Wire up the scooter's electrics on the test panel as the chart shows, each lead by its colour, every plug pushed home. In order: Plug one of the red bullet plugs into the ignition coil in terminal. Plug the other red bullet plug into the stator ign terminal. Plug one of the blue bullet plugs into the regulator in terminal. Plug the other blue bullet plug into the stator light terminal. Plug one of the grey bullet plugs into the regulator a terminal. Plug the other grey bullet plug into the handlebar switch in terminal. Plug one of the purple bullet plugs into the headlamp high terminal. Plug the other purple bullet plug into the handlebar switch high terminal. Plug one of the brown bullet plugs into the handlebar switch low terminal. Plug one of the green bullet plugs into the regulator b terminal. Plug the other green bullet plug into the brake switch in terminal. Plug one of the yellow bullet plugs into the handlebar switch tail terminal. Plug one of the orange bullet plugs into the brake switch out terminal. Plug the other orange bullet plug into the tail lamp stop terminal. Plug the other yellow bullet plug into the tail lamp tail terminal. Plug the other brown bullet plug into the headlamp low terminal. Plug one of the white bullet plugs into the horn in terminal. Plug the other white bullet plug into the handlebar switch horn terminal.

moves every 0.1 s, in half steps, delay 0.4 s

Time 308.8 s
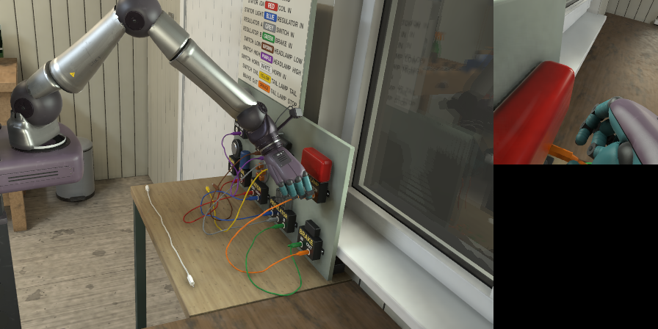C523 R542629517540590517540499408009t517530606i518564608m506544574r490541565l478539559e441527522

R361526533498466500500
R366528544498466500500e452474461
R376530561498466500500e463484458
R390530580498464500500
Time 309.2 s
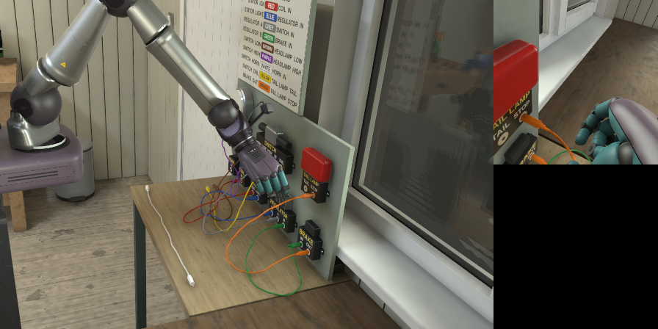C523 R525627517539590520550497414009t517530606i518564608m506544574r490541565l478539559e430517523

R401532595498464500500
R417532607498464498500
R428532616498464498500
R439532623498464498500
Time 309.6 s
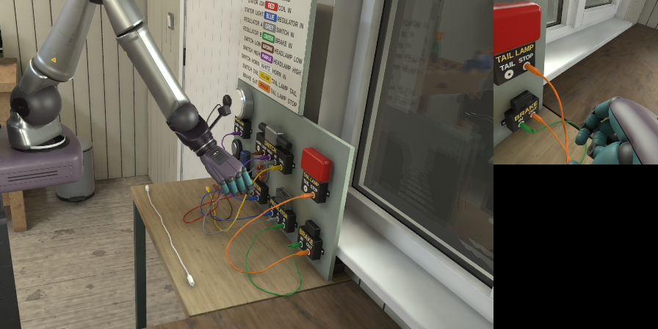C523 R500633526534590526567496426009t517530606i518564608m506544574r490541565l478539559e421512517

R443534627498464500500
R445534627498466500500e554532535
R447534628498466500500e557538540
R447534626498466498500e559542546
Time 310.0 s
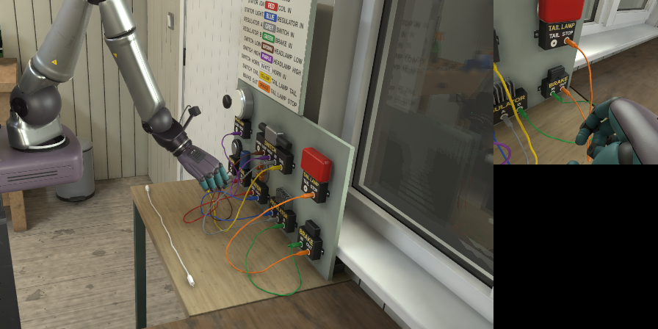C523 R488638541530590531579495439009t517530606i518564608m506544574r490541565l478539559e423513517

R449534628498464498500e558546556
R457540627498464498500e559552564
R467546628498466498500e560560570
R481554627498466498500e560568572
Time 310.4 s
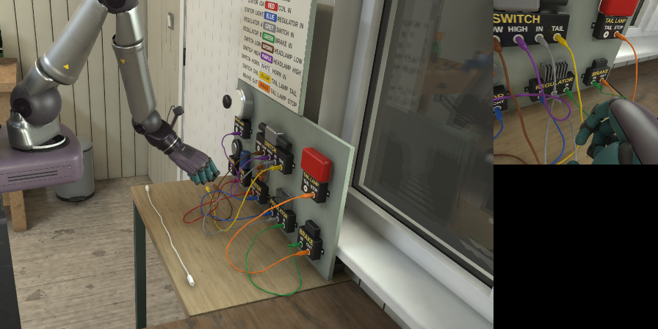C523 R478643562523591535590494456009t517530606i518564608m506544574r490541565l478539559e431518523

R493560625498466500500e558574570
R509566622498466500500e553578567
R516572617498466500500e547582563
R521572606498468498500e541582560
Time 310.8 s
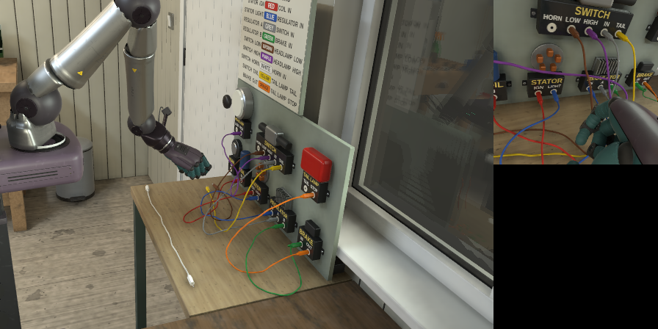C523 R471650583517591537597492476009t517530606i518564608m506544574r490541565l478539559e441526533

R520570594498470498500e534578553
R514562573e527570545
R507554551
R503536528
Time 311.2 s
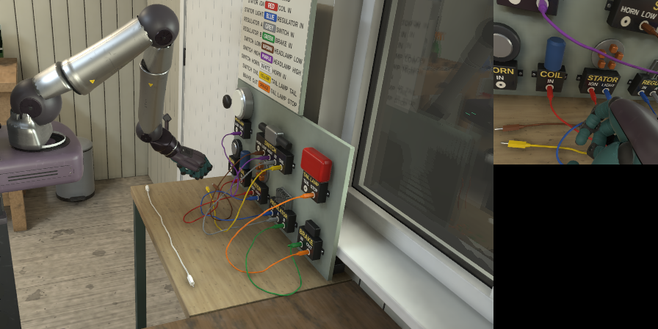C523 R471661604509592538600492495009t517530606i518564608m506544574r490541565l478539559e450538545

hold
hold
hold
hold
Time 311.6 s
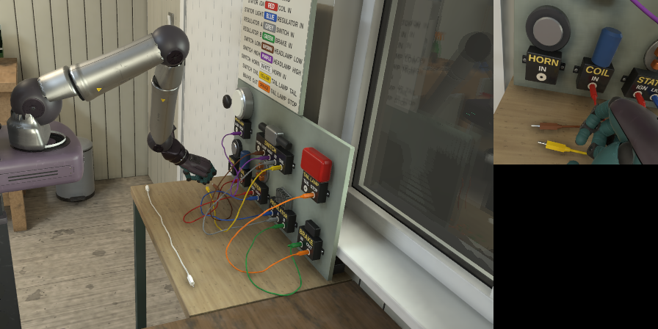C523 R473672618505592538599492508009t517530606i518564608m506544574r490541565l478539559e454550553

hold
hold
R500498496
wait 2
R513504505
R525512511
R534522517
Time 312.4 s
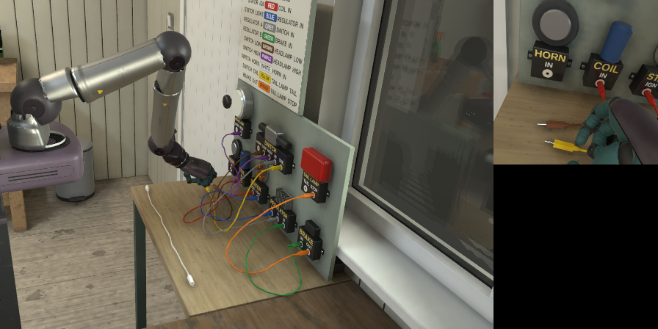C523 R473674620505592538599491508009t517530606i518564608m506544574r490541565l478539559e455553555

R534528517
R525532511
R517532506
R508530503
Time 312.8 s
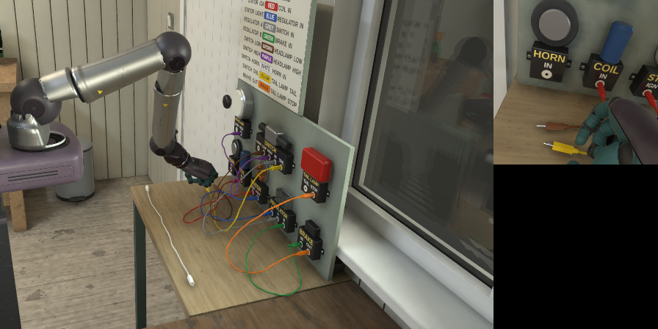C523 R476675621505592538599491508009t517530606i518564608m506544574r490541565l478539559e456555556

R504524500
R502518500
R500510498
R500504498
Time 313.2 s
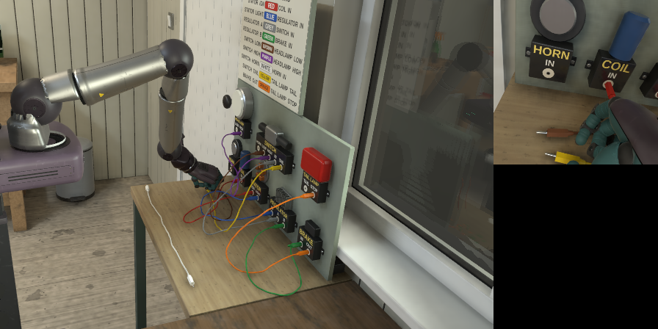C523 R480680623505592538599492508009t517530606i518564608m506544574r490541565l478539559e457559557

R498502498
Rt500505500i500495500
hold
Ri501495500
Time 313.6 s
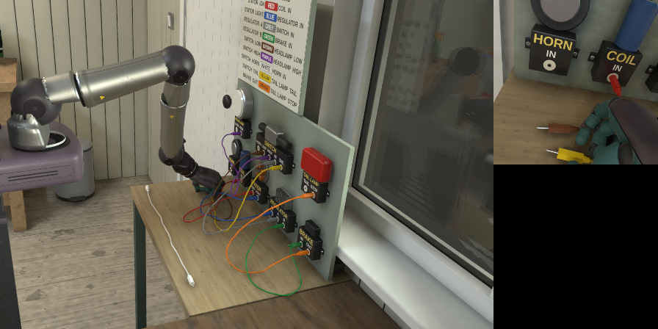C523 R480684623505592538599491508009t517530606i518564608m506544574r490541565l478539559e457562558

Ri501495500
Ri501495500
Rt499501501i500497500
Rt499500500i500497499
